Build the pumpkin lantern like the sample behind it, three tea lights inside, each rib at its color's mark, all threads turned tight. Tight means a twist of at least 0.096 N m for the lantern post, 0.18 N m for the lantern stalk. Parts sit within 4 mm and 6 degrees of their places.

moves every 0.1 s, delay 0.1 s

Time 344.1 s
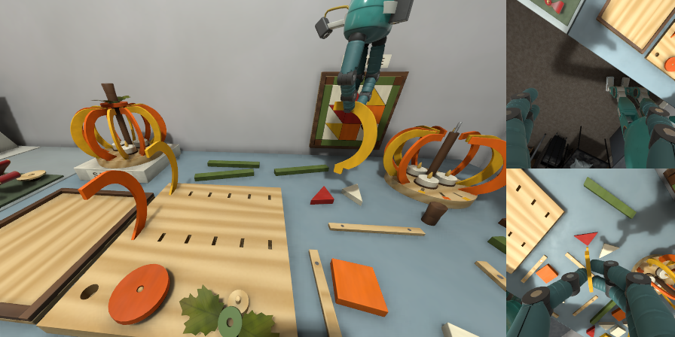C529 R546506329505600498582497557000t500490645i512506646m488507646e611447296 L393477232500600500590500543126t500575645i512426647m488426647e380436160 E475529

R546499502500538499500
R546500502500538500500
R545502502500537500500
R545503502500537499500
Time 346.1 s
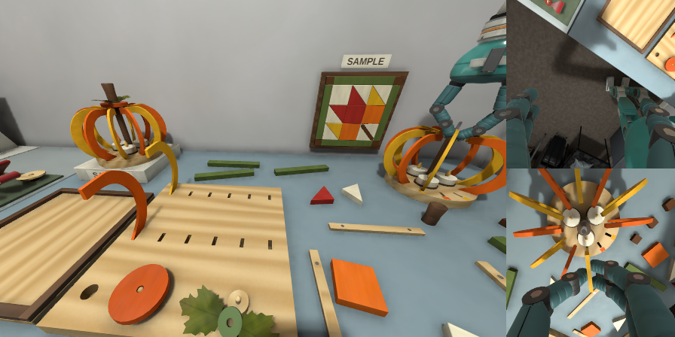C529 R599520333499600493562495422000t500490645i512506646m488507646e628440272 L393477232500600499590500543126t500575645i512426647m488426647e380436160 E475529

hold
hold
R500503500
R500507500
R500508500
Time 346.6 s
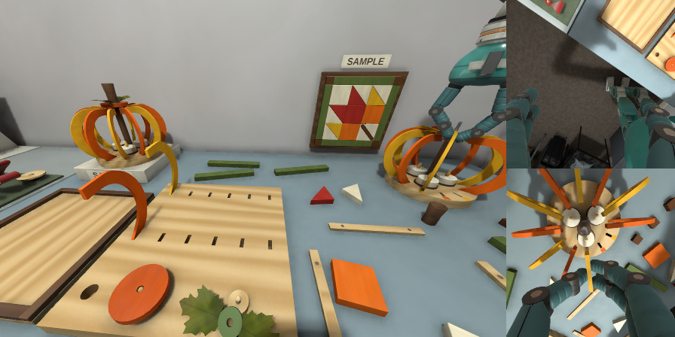C529 R599522333499600493562495422000t500490645i512506646m488507646e628440272 L393477232500600499590500543126t500575645i512426647m488426647e380436160 E475529

R500506500
R500504500
hold
hold
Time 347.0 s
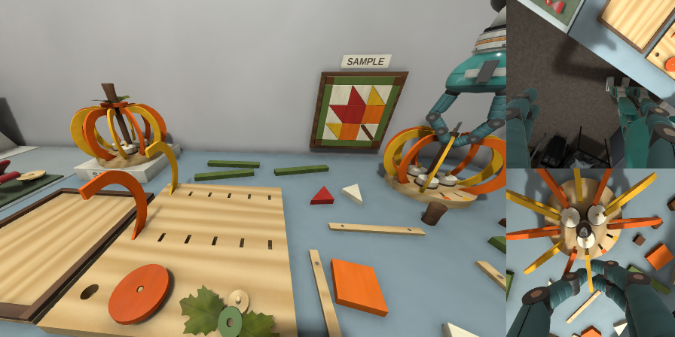C529 R599524333499600493562495422000t500490645i512506646m488507646e627440273 L393477232500600500590500543126t500575645i512426647m488426647e380436160 E475529

hold
R500500500t500510495i500491496m500493497
Rt500503499i500497499m500498499
Rt500499500i500501500m500501500
Rt500498500i500502500m500502500
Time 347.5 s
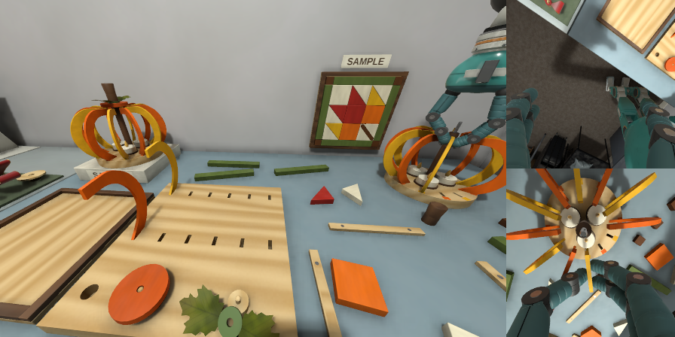C529 R599524333499600493562495422004t500488645i512508647m488509646e627440273 L393477232500600499590500543126t500575645i512426647m488426647e380436160 E475529

R500500500t500497500i500503500m500503500
Rt500496500i500505500m500505500
Rt500490500i500512500m500510500
Rt500493500
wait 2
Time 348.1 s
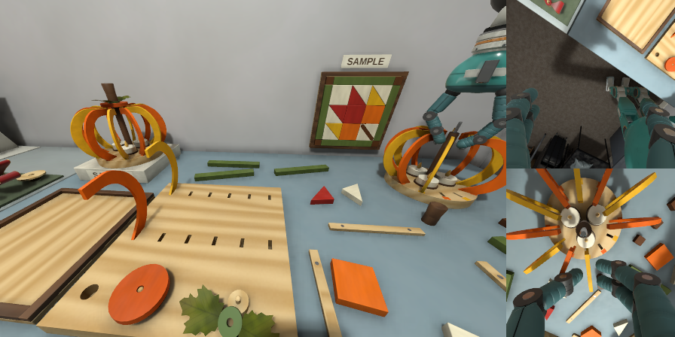C529 R599524333499600493562495422021t500480645i512518647m488518646e627440273 L393477232500600499590500543126t500575645i512426647m488426647e380436160 E475529

hold
R501498499
R500494498501498500500
R493485497501494500500
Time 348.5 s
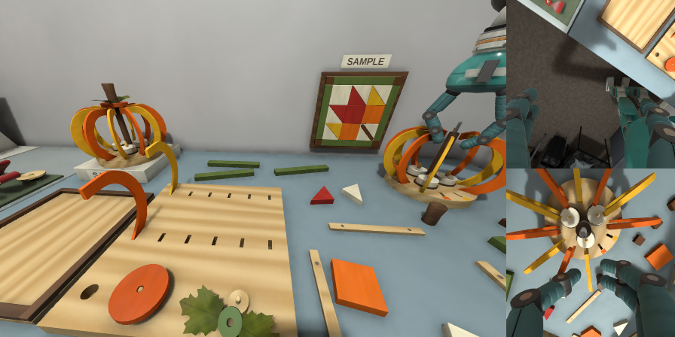C529 R600523332500600493562495422023t500479645i512520647m488519646e628440272 L393477232500600499590500543126t500575645i512426647m488426647e380436160 E475529

R483478496500488500500
R468481493500476500500
R455488490500466500500
R449494488500463500500
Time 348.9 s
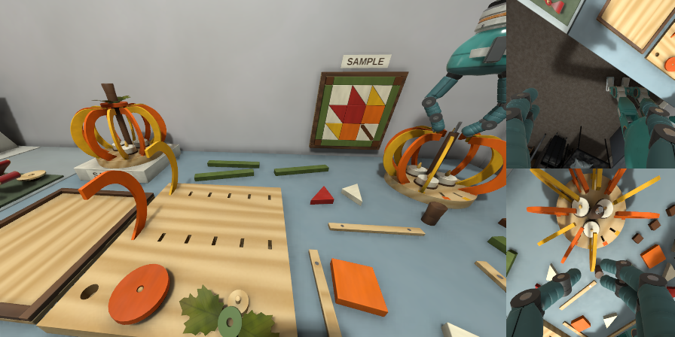C529 R592518330501600495581496441023t500479645i512520647m488519646e630442273 L396480232500600499591500542126t500575645i512426647m488426647e382439161 E475529

R448497488499462501500
R449499488499462501500
R449499488500462501500e483509527
R449498489500462501500e480507529
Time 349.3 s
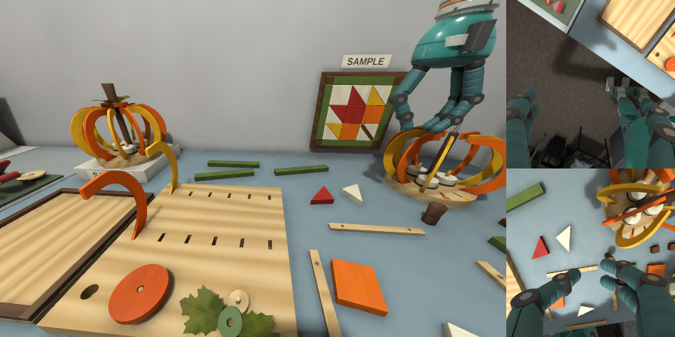C529 R567514325504600496600496495023t500479645i512520647m488519646e622444284 L393477232500600499590500543126t500575645i512426647m488426647e380437160 E475529

R449498488499462501500e476508531
R449498488499462501500
R449499488500462500500
R449499488500462500500
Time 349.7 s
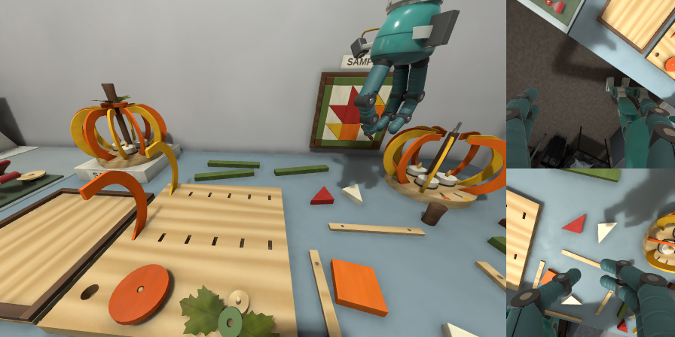C529 R545514320505600498586497551023t500479645i512520647m488519646e610448298 L393477232500600500590500543126t500575645i512426647m488426647e380436160 E475529

R449498488499462501500
R449498488499462501500
R449499488499462501500
R450500488499463500500e452506522
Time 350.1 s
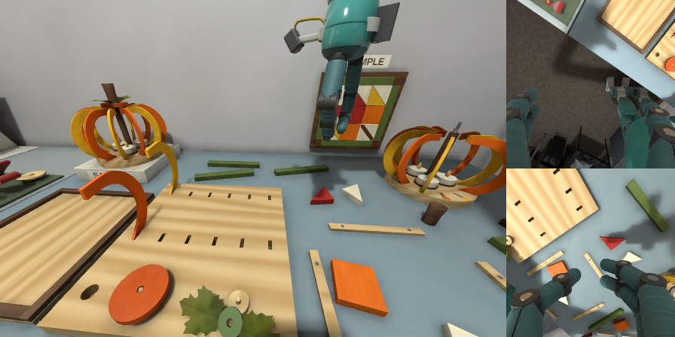C529 R523513314505600500544497590023t500479645i512520647m488519646e591453310 L393477232500600499590500543126t500575645i512426647m488426647e380436160 E475529

R449500488500462500500e450504518
R449500488500462500500
R450499489500462500500
R450501488499462500500
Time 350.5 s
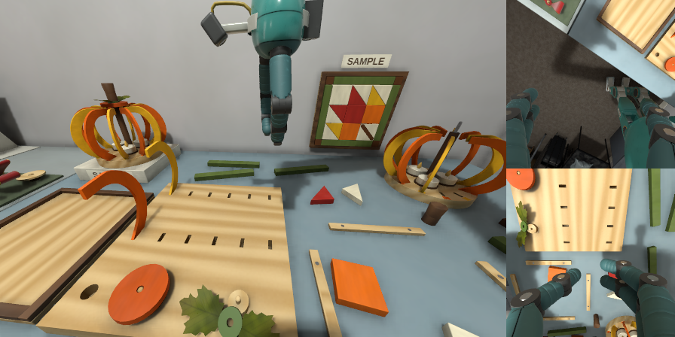C529 R501513310505600503488498599023t500479645i512520647m488519646e569455317 L393477232500600500590500543126t500575645i512426647m488426647e380436160 E475529

R449500488499462500500
R449499488500462500500
R450499488500462500500
R450500488500462500500
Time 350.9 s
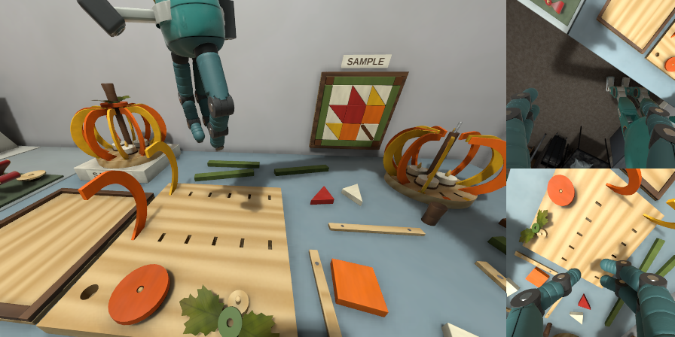C529 R479512304504600504436499577023t500479645i512520647m488519646e546457316 L393477232500600499590500543126t500575645i512426647m488426647e380436160 E475529

R449500488500461500500e453499490
R450502488500462500500e455499487
R453505489500464500500e459503485
R465511492500473501500e470506487
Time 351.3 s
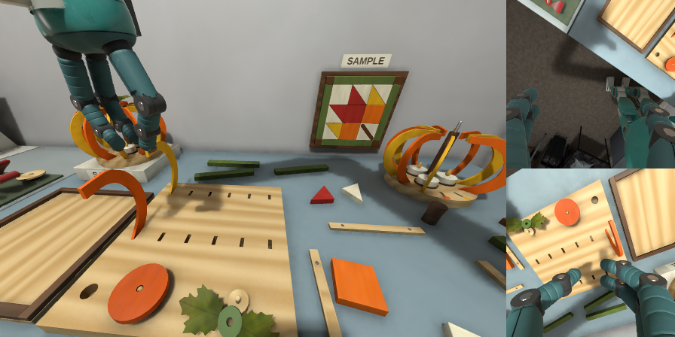C529 R460515299502600505404500529023t500479645i512520647m488519646e529460311 L397480231500600499590500544126t500575645i512426647m488426647e384439159 E475529

R479516495500483501500
R491511498500492500500
hold
R500500500
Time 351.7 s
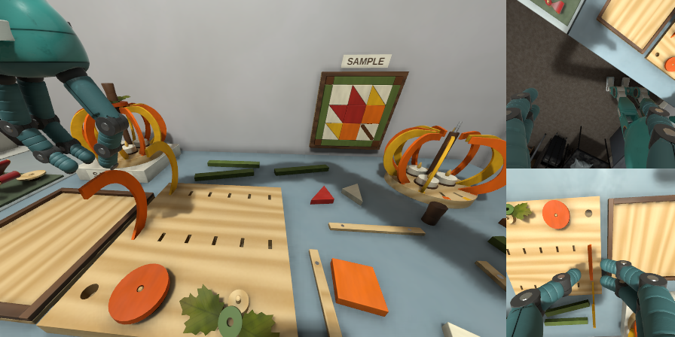C529 R451520298501600505400500508023t500479645i512520647m488519646e524463308 L396480233500600499591500542126t500575645i512426647m488426647e382439161 E475529

hold
R500502500t500504501i500495500m500496501
R500508501
R500513500t500504500i500495500m500496500
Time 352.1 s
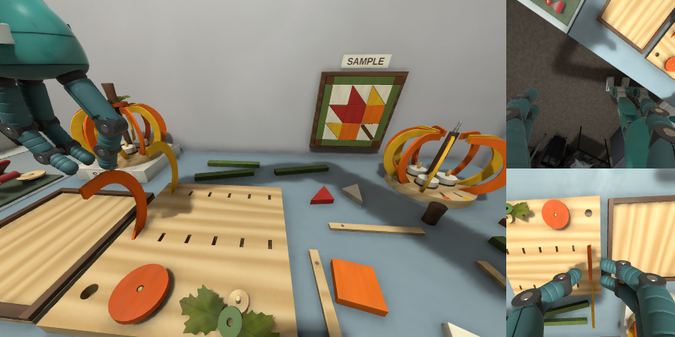C529 R451522298500600505400500509018t500482646i512517647m488517647e524464309 L396480232500600500591500542126t500575645i512426647m488426647e382439161 E475529

R500514500t500505500i500495500m500494500
R500512500t500506500i500495500m500494500
R500507500i500495500
Rt500505500i500495500m500494500
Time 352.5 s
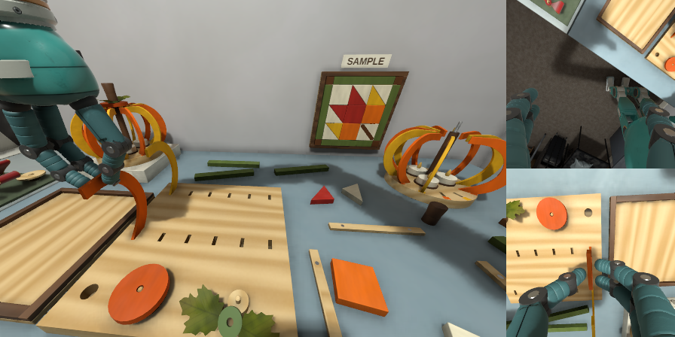C529 R448524298500600505400500508007t500488646i512512647m488511647e521464308 L393477232500600499590500543126t500575645i512426647m488426647e380436160 E475529

Rt500505500i500495500m500494500
Rt500505500i500494500m500494500
Rt500502499i500498499m500498499
R500499500t500508496i500494497m500494497
R500495500t500514492i500490494m500489494
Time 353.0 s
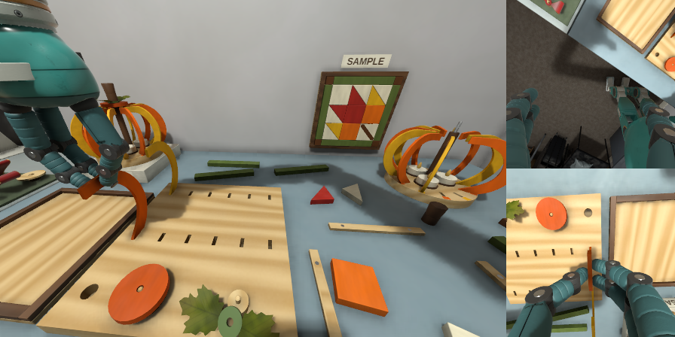C529 R448524298500600505400500508002t500489646i512509647m488508648e521464308 L393477232500600499590500543126t500575645i512426647m488426647e380436160 E475529

R500490500t500517491i500487494m500487493
R500485500
R500484500m500487494
R500489500
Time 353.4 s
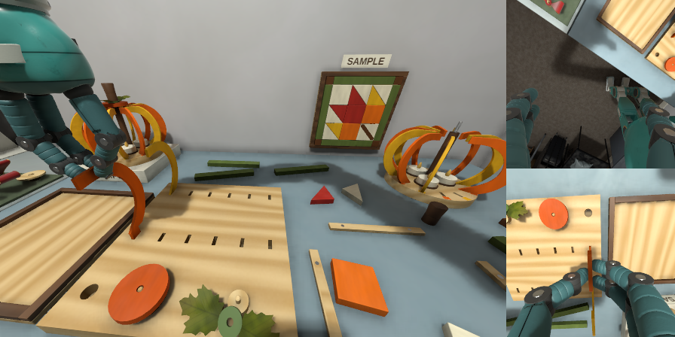C529 R448519298500600505400500508000t500491645i512508646m488508646e521461308 L393477232500600499590500543126t500575645i512426647m488426647e380436160 E475529

hold
hold
R501499500500501500500
R507490501500505500500
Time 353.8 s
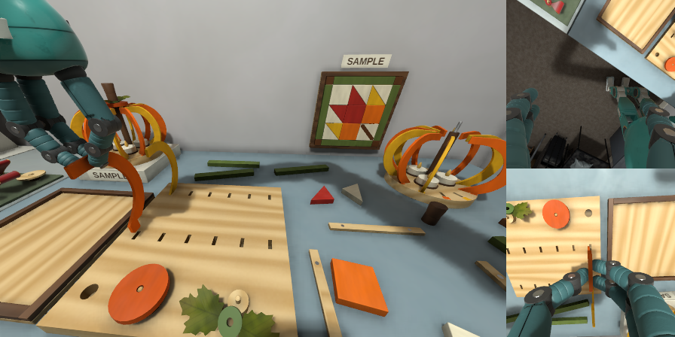C529 R448517298500600505400500509000t500491645i512508646m488508646e521460308 L393477232500600499590500543126t500575645i512426647m488426647e380436160 E475529

R517481503500510500500
R533479505500520501500
R548482507500529501500e543488516
R556487508499534500500e551489515
